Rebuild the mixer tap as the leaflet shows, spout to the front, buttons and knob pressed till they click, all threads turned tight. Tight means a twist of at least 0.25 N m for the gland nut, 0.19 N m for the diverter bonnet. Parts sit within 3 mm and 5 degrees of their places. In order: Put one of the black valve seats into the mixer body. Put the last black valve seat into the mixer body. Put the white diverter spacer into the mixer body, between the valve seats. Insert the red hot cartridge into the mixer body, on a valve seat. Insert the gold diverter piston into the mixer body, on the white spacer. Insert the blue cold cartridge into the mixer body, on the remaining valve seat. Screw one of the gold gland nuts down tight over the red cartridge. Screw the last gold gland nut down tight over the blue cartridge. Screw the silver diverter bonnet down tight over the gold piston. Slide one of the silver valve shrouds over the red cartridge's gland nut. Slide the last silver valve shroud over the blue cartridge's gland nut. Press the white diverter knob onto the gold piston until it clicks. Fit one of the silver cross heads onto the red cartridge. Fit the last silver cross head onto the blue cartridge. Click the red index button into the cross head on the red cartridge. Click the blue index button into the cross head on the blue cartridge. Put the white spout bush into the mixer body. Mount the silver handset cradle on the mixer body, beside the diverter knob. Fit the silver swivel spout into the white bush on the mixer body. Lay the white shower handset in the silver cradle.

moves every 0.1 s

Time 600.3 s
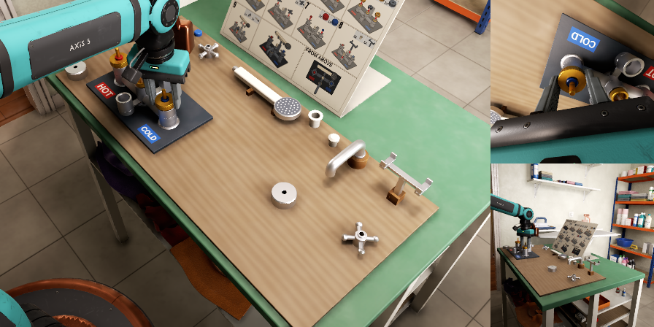C551 R466677435500600500405500532041

R500499499500571500500
R500499499500572500500
R500499499500572500500
R500499499500572500500
R500499499500571500500
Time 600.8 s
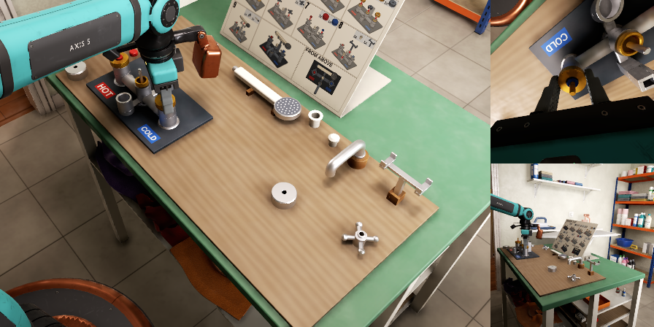C551 R466677435500600500477500597041

R500499499500571500500
R500499499500571500500
R500499499500572500500
R500499499500572500500
R500499499500572500500
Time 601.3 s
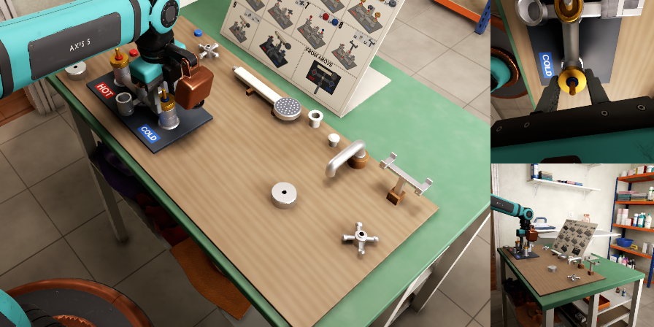C551 R466677435500600500570500571041

R500499499500571500500
R500499499500571500500
R500499499500571500500
R500499499500568500500
R500499499500549500500
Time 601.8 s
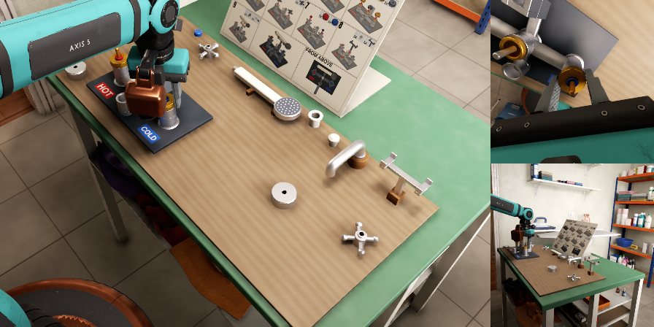C551 R466677435500600500598500481041

R500499499500527500510
R500499499500509500509
R499499499500502500500
hold
R499498499500496500500
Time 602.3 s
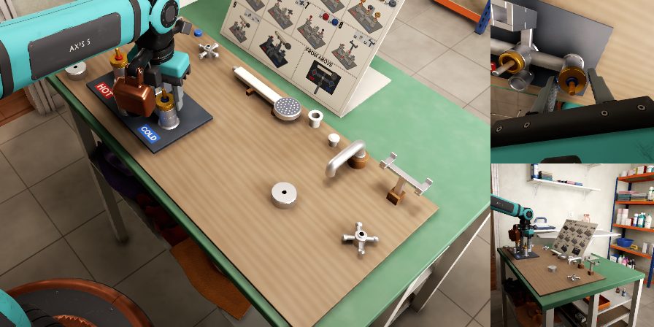C551 R465677435500600500594500466050

R500498499500478500500
R500499499500457500500
R500499499500440500500
R499499499500433500500
R499499499500431500500
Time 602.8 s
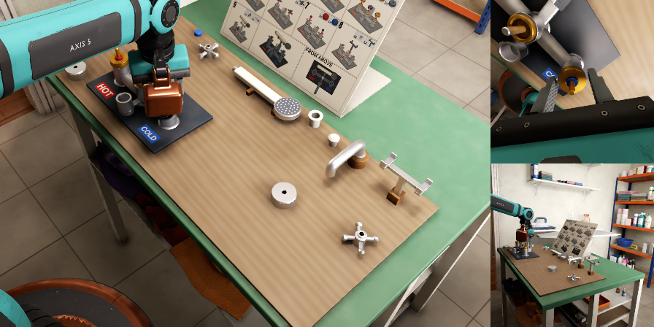C551 R466677434500600500595500531050

R499499499500431500500
R500499500500431500500
R500499500500431500500
R500499499501431500500
R499499499501431500500
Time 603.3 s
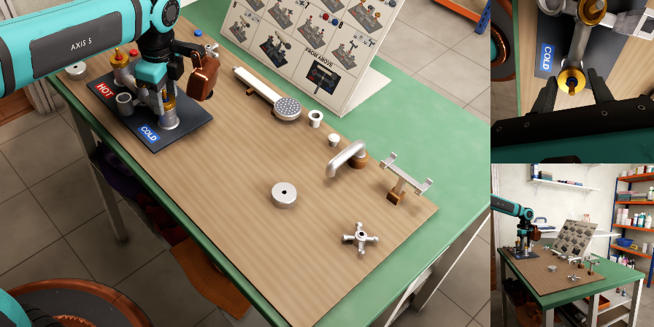C551 R466677435499600500528501596050

R499499499501431500500
R499499499500431499500
R500499499500431499500
R500499499500431500500
R500498499500431500500
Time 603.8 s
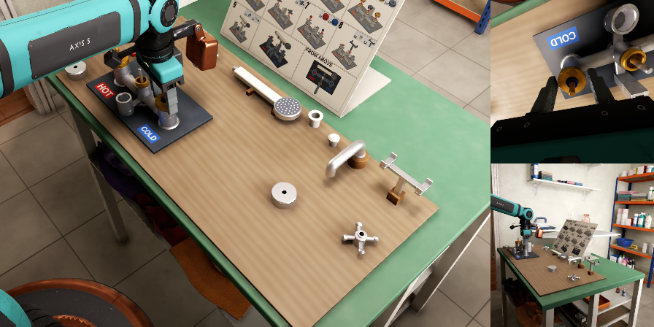C551 R466677435500600499436501577050

R500498499500431501500
R499499499501431500500
R499499499501431501500
R499499499501431500500
R500499499500431500500
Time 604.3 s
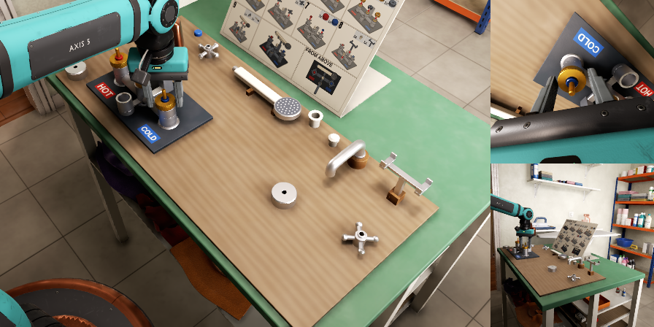C551 R465677435500600500401500490050

R500499499500431500500
R500499499500431500500
R500499499500431500500
R500498499500431500500
R499499499500431500500
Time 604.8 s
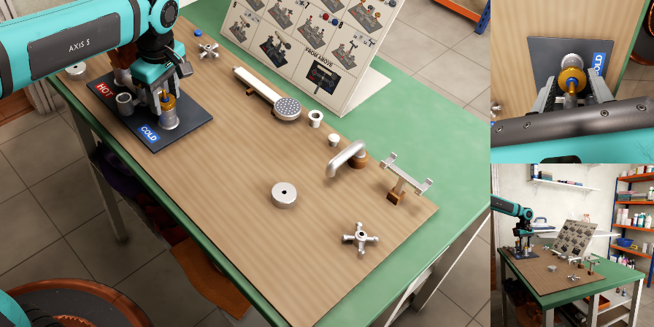C551 R466677435500600500453500412050

R499499499500431500500
R499499499500431500500
R500499499499431500500
R500499499499431500500
R500499500499435500500
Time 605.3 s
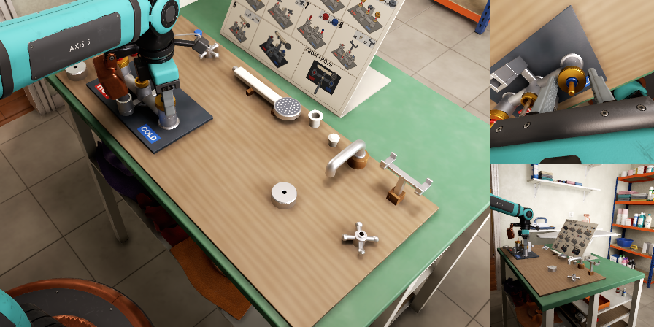C551 R466677434500600500547500412050

R499499500500453500500
R499498500500474500500
R499499499
R500499499500498500481
R500499499
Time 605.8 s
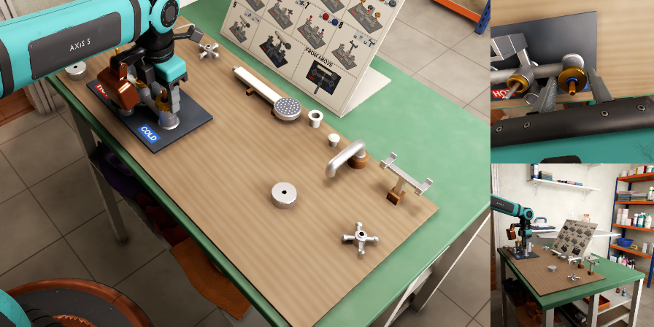C551 R466677435500600500572500431041

hold
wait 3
R500499499500523500500
R500499499500546500500
R500499499500566500500
R500499499500571500500
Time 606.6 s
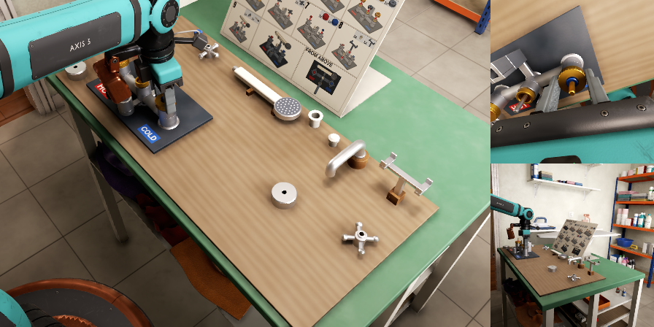C551 R466677435500600500541500409041

R500499499500573500500
R499499499500573500500
R499499499500573500500
R500499499500573500500
R500499499500573500500
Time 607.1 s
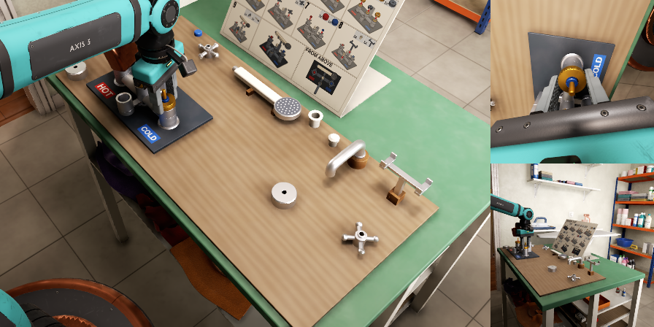C551 R466677435500600500443500418041

R500499499500573500500
R500499499500573500500
R500499499500573500500
R500499499500573500500
R500499499500573500500
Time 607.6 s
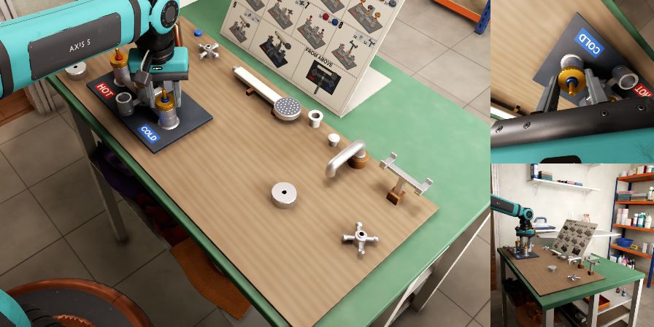C551 R466677435500600500400500507041

R500499499500573500500
R500499499500573500500
R500499499500573500500
R500499499500571500500
R500499499500560500500
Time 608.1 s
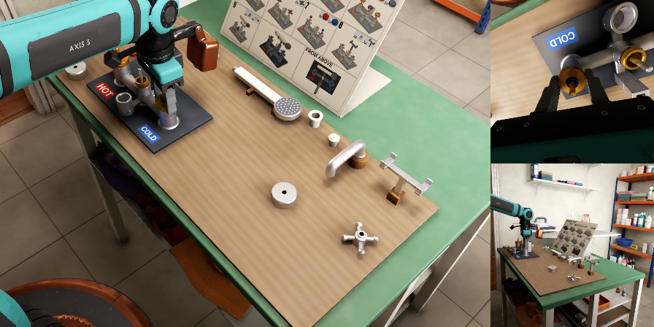C551 R466677435500600500454500589041

R500499499500546500500
R500499499500531500500
R500499499500521500500
R500499499500515500500
R500499499500513500500
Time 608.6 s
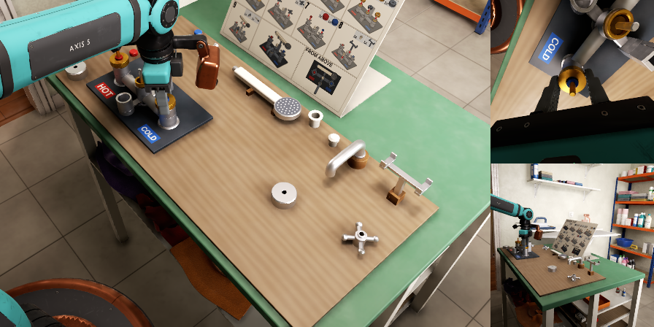C551 R466677435500600500501500600041

R500499499500512500500
R500499499500512500500
R500499499500512500500
R500499499500512500500
R500499499500512500500
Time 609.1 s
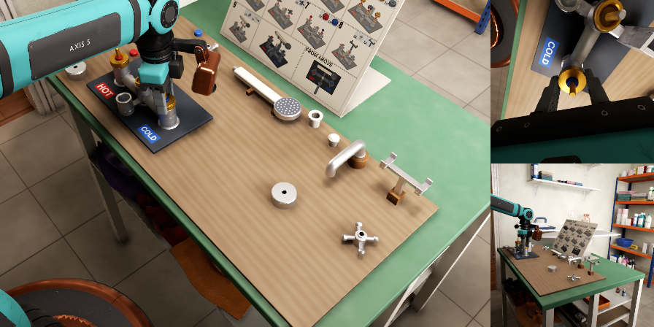C551 R466677435500600500519500598041

R500499499500512500500
R500499499500512500500
R500499499500512500500
R500499499500512500500
R500499499500512500500
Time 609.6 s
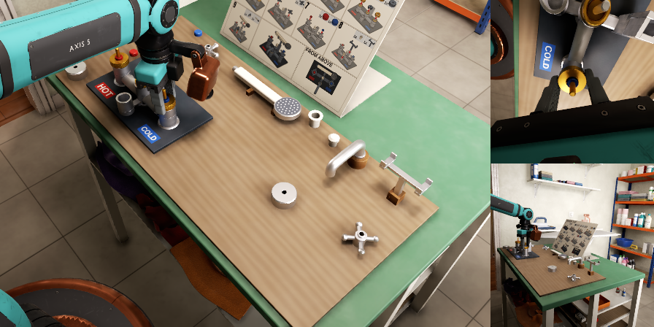C551 R466677435500600500535500594041

R500499499500512500500
R500499499500512500500
R500499499500512500500
R500499499500512500500
R500499499500513500500
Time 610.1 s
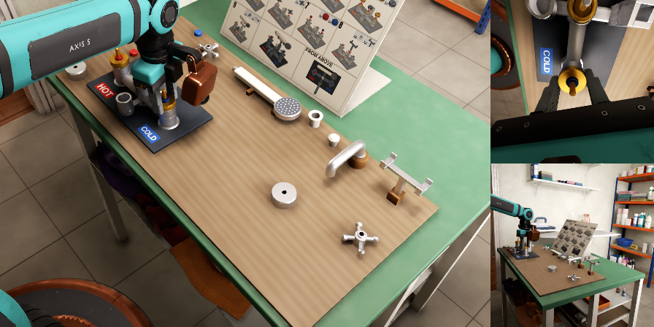C551 R466677435500600500550500586041

R500499499500513500500
R500499499500513500500
R500499499500512500500
R500498499500512500500
R500498499500512500500
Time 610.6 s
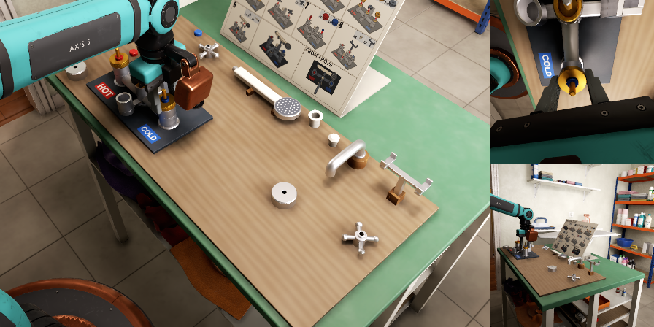C551 R466677435500600500564500577041

R500498499500511500500
R500498499500509500500
R500499499500497500500
R500499499500495500500
hold
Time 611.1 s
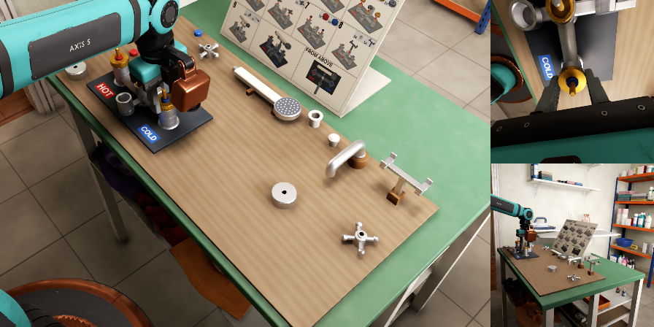C551 R466677435500600500569500572041

hold
hold
R500499499500500500500
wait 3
R500499499500500500513
hold
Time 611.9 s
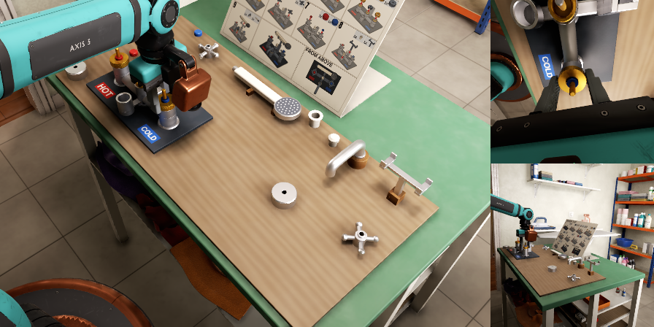C551 R466677435500600500568500573052

hold
hold
R499496499
R499486499500499500500
R498475502500498500500
R497463510500496500500
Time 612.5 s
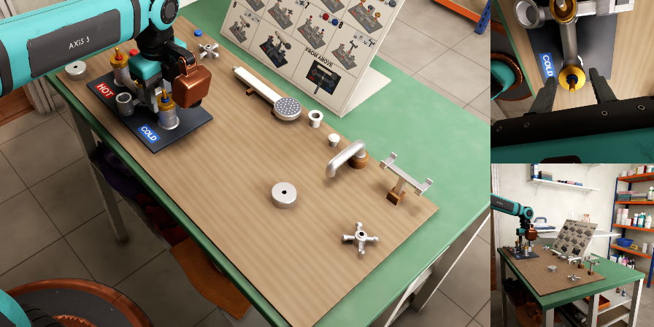C551 R466674435500600500567500574054

R494459521500493500500
R491465536500487500500
R489476548500482500500
R487489555500478500500
R487495558501476500500
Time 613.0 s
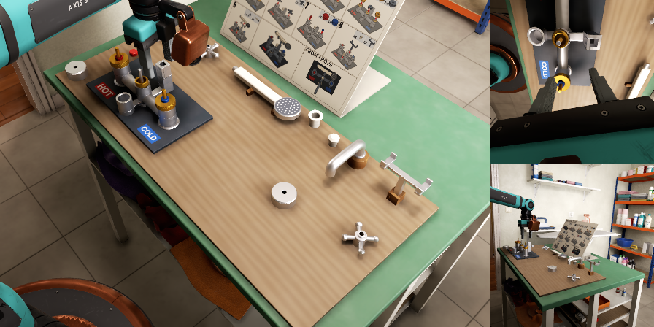C551 R463662449500600499553500585054

R486498558501475500500
R486499557501475500500
R486499557500475501500
R486499557500475501500
R486499557501475501500
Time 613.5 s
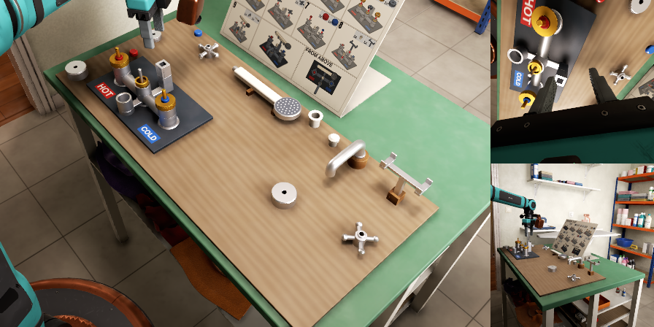C551 R457662473500600499520501598054

R486500557501475500500
R486501557501475500500
R487503557501475500500
R487508556501475500500
R488516553501476501500
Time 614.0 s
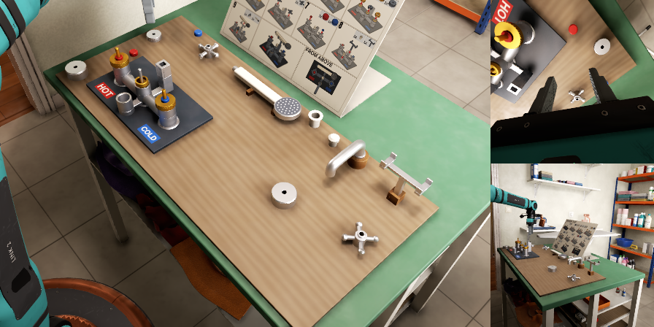C551 R452663497500600500485500599054

R488528547501476501500
R490538540500478501500
R493544527501483500500
R496543516501489500500
R498535506
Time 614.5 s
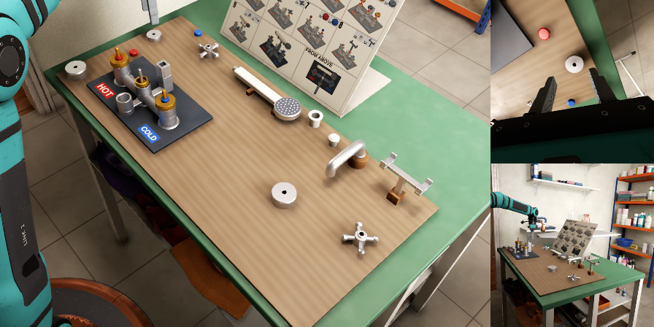C551 R449678512500600500457500590054

R499525501
hold
R500506499
hold
hold
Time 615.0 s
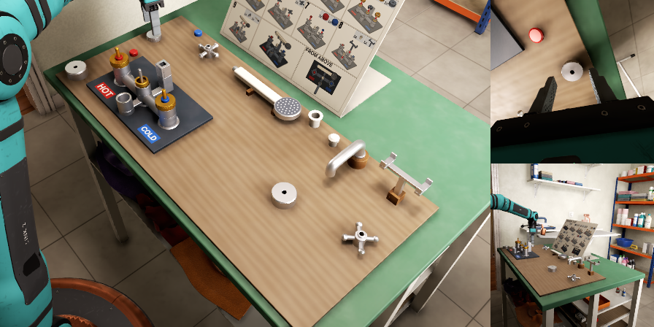C551 R449685513500600500456500590054

hold
R500504499500501500500
R500510499
R500516499
R500518499500501499500
R500515498
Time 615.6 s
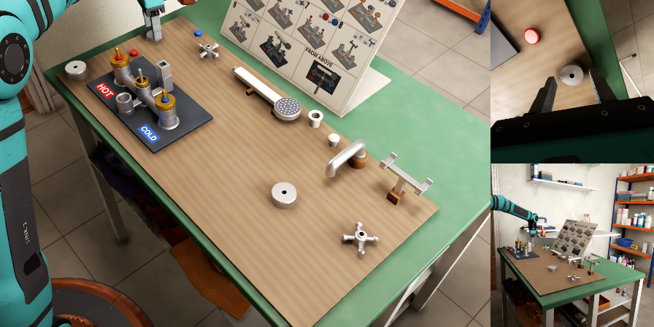C551 R449689513500600500457500590054

R500511498
R500505499500500500500
R500502499
hold
hold
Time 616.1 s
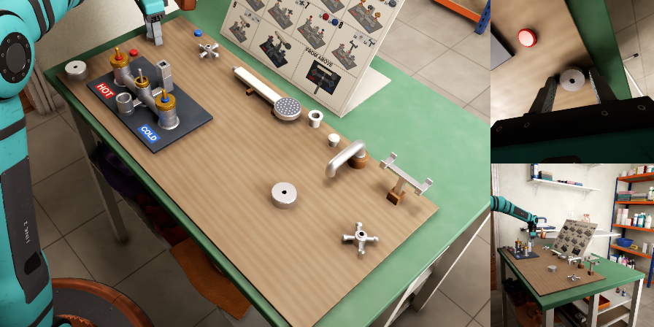C551 R449693513500600500457500590054

R500498499500500500473
hold
hold
hold
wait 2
R500488498
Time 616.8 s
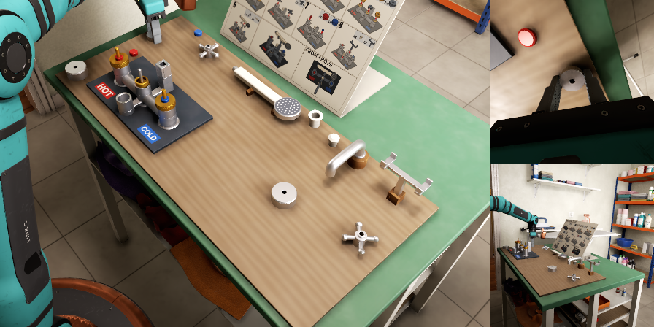C551 R449692513500600500457500590037

R500476497
R500460491500496500500
R500449485500490500500
R501447475500484500500
R501450466500479500500
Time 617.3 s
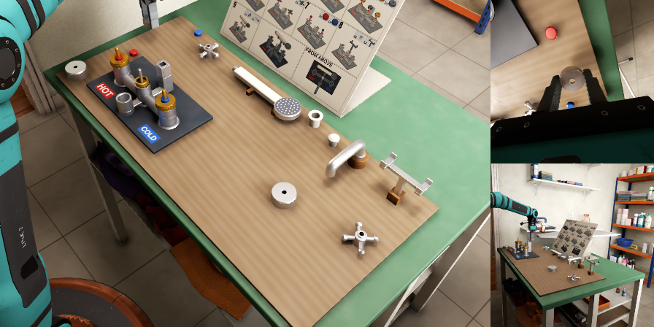C551 R449676508500600500447500585037

R502459457500477500500
R502466451500475500500
R502473447500475500500
R502479445500475500500
R502483443500476500500
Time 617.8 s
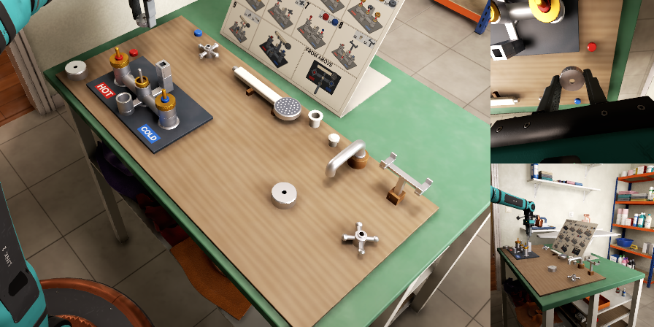C551 R450664488500600500421500562037

R502487442500476500500
R503489441500476500500
R503492441500475500500
R503494441499476500500
R502497442499478500500
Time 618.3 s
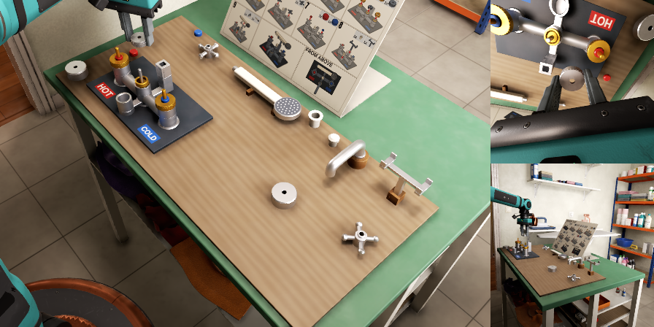C551 R450661465500600500405500531037

R502502448499483500500
R502508457500489500500
R501513472500494500500
R501515486
R500511495
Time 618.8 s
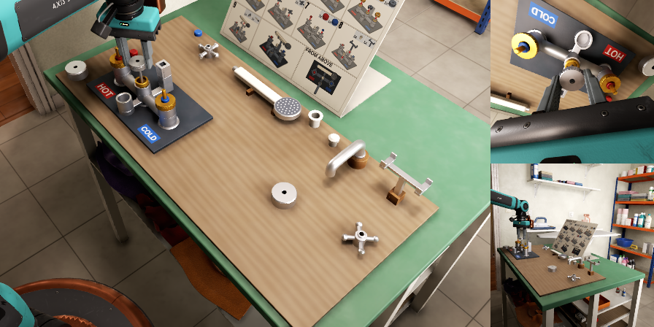C551 R451665452500600500402500519037

hold
R499501499
hold
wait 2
R500500499
R500502499
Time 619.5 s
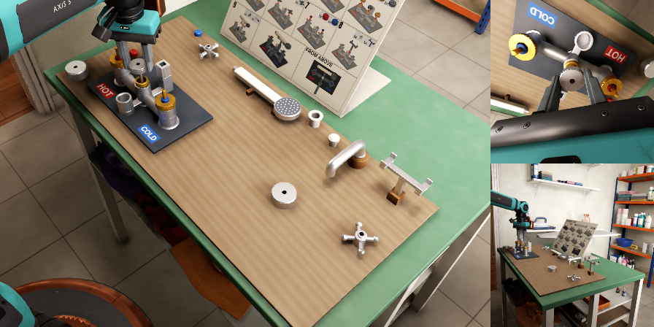C551 R451667452500600500402500519037

R500504499
R500505499
R500505499
R500505499
R500505499
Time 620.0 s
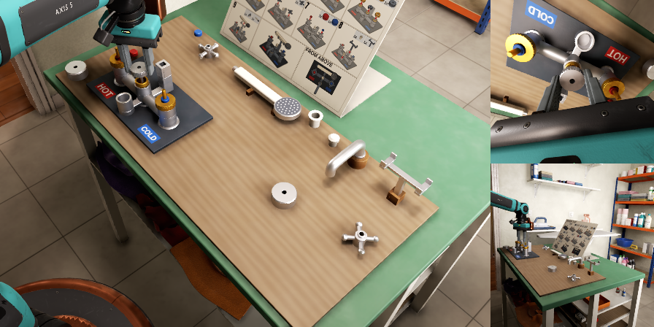C551 R451669452500600500402500519037

R500506498
R499506498
R499505498
R499505499
R500505499
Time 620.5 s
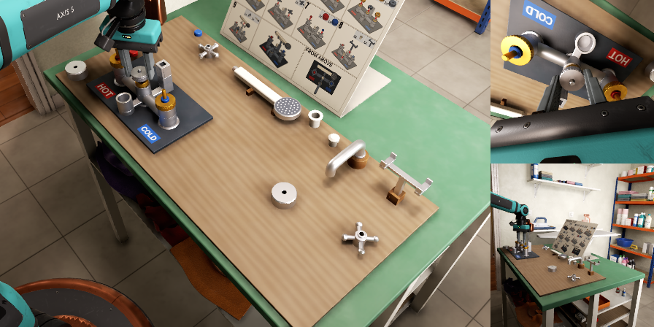C551 R451672452500600500402500519037

R500505499
R500505499
R500505499
R500506499
R500505499
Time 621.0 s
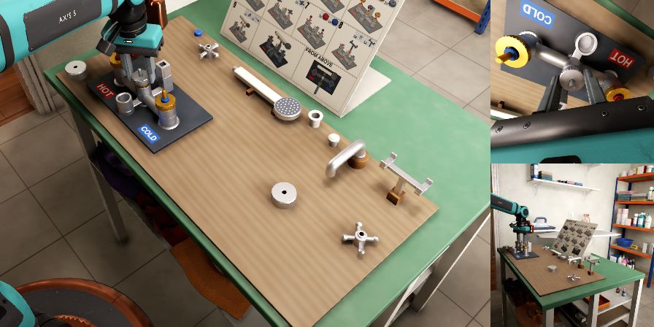C551 R451675452500600500402500519037

R500504499
R500502499
R500501499
R500499499
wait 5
R500499499500522500500
R500499499500544500500
R500499499500562500500
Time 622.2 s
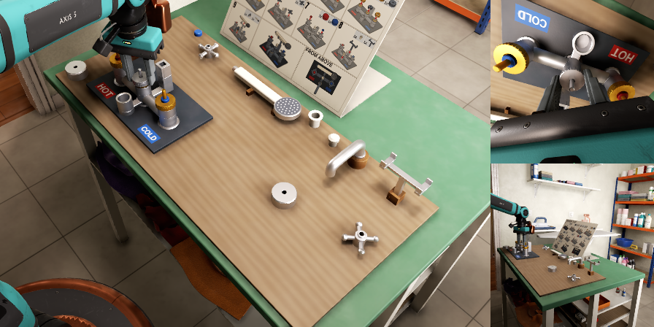C551 R451676452500600500407500536037

R500499499500568500500
R500499499500569500500
R500499499500569500500
R500499499500569500500
R500499499500569500500
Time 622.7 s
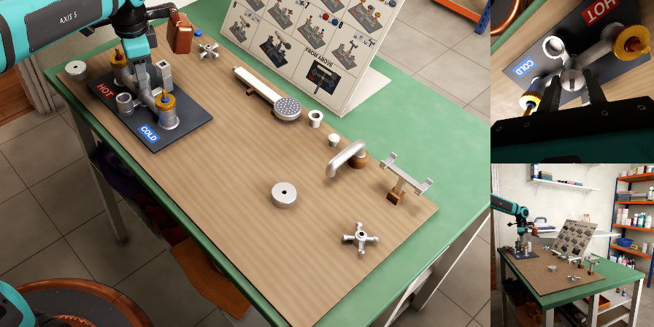C551 R451676452500600500477500597037

R500499499500569500500
R500499499500569500500
R500499499500569500500
R500499499500569500500
R500499499500570500500
